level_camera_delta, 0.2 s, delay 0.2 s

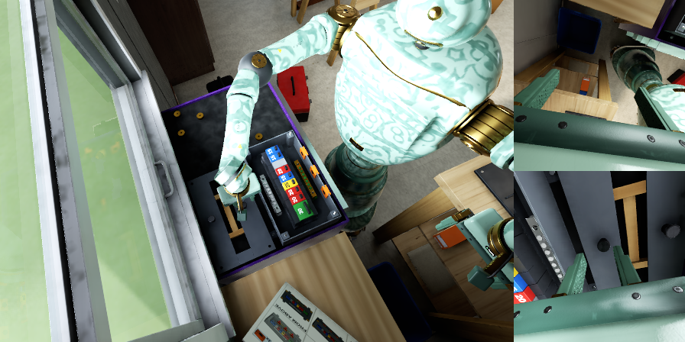R -104 826 265, 1 100 0, -92 1 -39, 40. L 363 604 75, 1 100 1, -44 0 90, 110. Base. Camera 907, -7 91 40, 100 8 0

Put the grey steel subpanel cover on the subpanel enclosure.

R491512499500500501500 L500500500 B500500500
